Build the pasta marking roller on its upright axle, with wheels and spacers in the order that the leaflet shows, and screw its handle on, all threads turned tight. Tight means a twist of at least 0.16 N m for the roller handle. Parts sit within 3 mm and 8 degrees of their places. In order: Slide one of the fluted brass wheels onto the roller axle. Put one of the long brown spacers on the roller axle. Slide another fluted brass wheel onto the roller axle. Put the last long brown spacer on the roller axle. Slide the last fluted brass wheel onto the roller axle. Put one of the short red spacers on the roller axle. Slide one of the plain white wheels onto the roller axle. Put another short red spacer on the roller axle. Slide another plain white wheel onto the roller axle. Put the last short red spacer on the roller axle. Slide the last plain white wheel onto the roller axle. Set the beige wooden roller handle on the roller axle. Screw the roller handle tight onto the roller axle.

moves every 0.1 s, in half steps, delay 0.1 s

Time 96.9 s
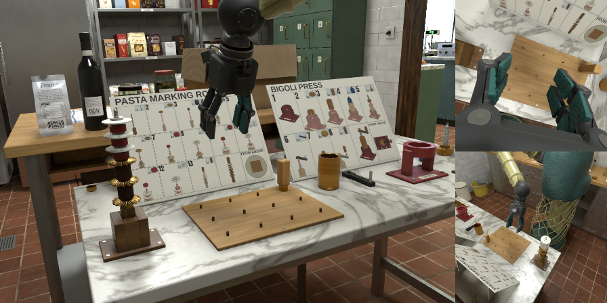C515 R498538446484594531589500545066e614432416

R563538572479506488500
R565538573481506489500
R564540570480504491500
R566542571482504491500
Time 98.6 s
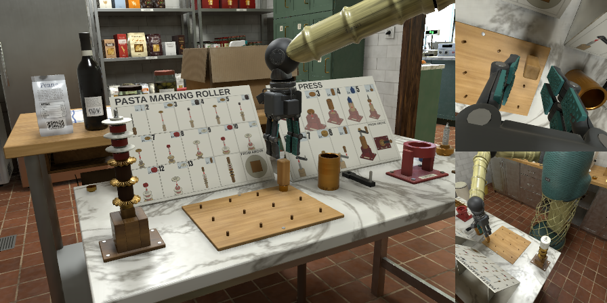C515 R532563483500600500592500538046e629463426

R500550500
R499544497
R498528499
R500516500
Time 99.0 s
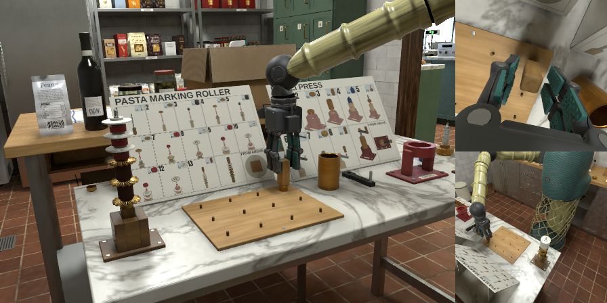C515 R532573484500600500592500540046e628469427

hold
hold
R498500499500498500471
hold
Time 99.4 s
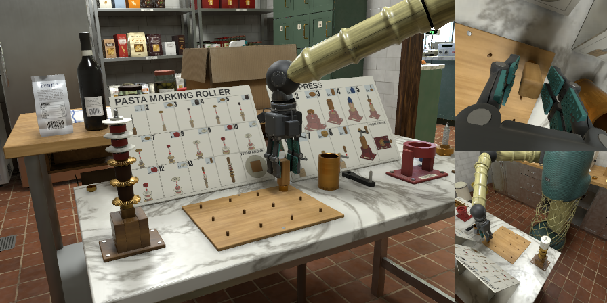C515 R532575484500600500592500540046e628470427

R498500499500500500500
hold
R501496498
R501478498
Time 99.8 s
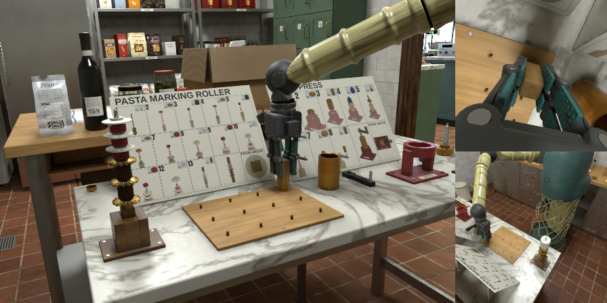C515 R532575484500600500592500540025e628470427

R498456499
R494438495
R485430489
R466428475
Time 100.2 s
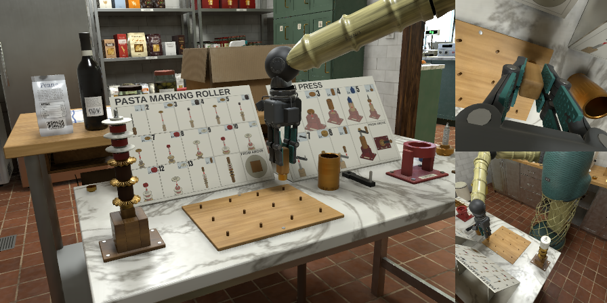C515 R531565483500600501592500540025e629466427

R446428459
R434426448
R430428447
R432432448
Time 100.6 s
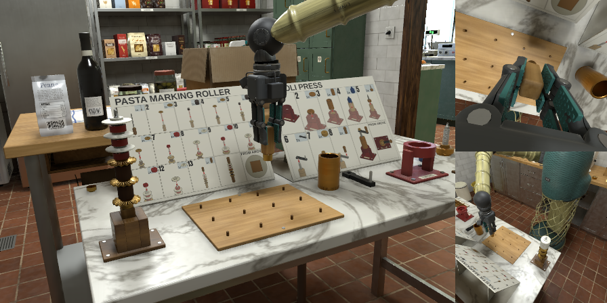C515 R519549474500600501592500540025e624456425

R430432447
R430432447
R429432444
R427434443
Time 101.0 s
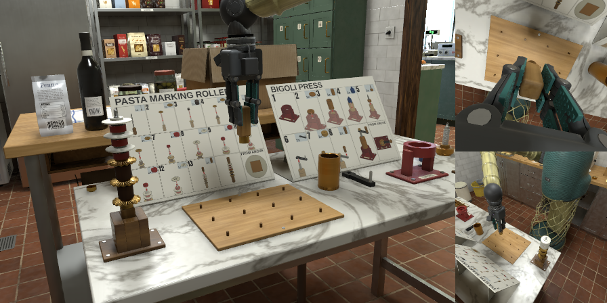C515 R504534462500600500592500540025e615447421

R428434446
R428436446
R429436444
R427440443
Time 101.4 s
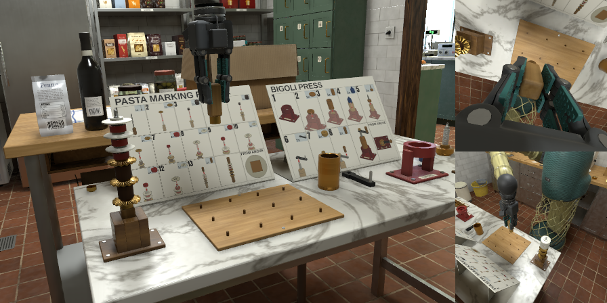C515 R488520450500600500592500540025e603440417

R427440445
R424442441
R426444442
R423450439
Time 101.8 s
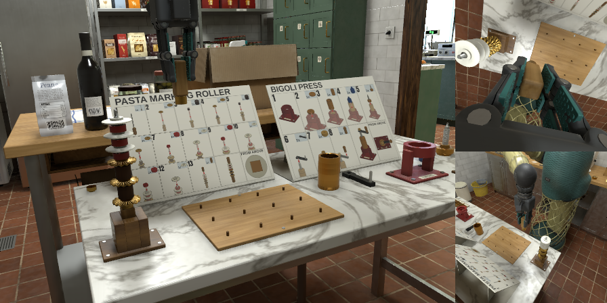C515 R472507437500600500592499540025e590434411

R421460438
R421482438
R426504442
R440518454
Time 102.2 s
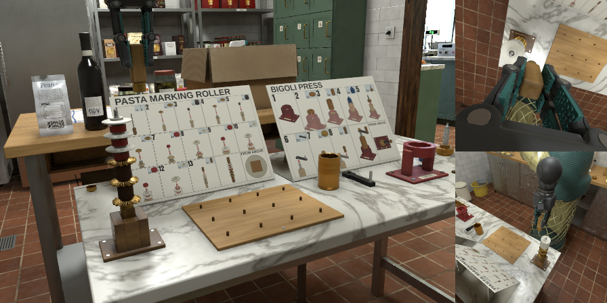C515 R455501424501600500592499540025e575432403

R458520467
R479512483
hold
hold
